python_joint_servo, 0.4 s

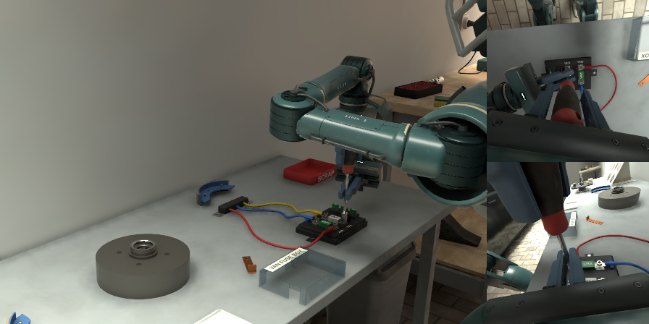R joints 61 49 -84 108 -39 38 -83, 377 -8 103, -14 95 -29, 99 15 0, 7. L joints 96 14 -81 103 -83 99 -110, 376 -10 196, 0 0 -100, 33 94 0, 46. Torso joints 347. Base. Camera -286 1294 652, 57 -76 -31, -80 -60 2
right.servo_j([1.063, 0.857, -1.460, 1.887, -0.680, 0.671, -1.450])
right.gripper.move(0.007)
left.servo_j([1.667, 0.244, -1.414, 1.790, -1.442, 1.728, -1.918])
left.gripper.move(0.046)
torso.move(0.347)
base.move(0.000, 0.000, 0.000)

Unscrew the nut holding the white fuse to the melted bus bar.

left.servo_j([1.631, 0.240, -1.376, 1.792, -1.469, 1.761, -2.830])
left.gripper.move(0.006)
